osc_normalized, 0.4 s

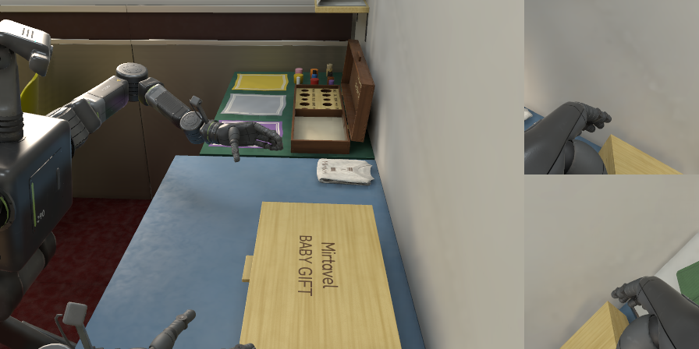R 555 -404 1011, 56 82 -12, 82 -57 0, 96, tips 15 -12 123, 21 104 125, 4 106 125, -13 107 122, -28 104 102. L 557 229 1012, 50 -84 -22, -86 -44 -25, 96, tips 15 13 123, 21 -106 124, 4 -106 126, -13 -107 121, -28 -103 103. Base. Camera 671 -940 1561, -8 88 -47, 100 8 -1

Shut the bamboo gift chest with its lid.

done
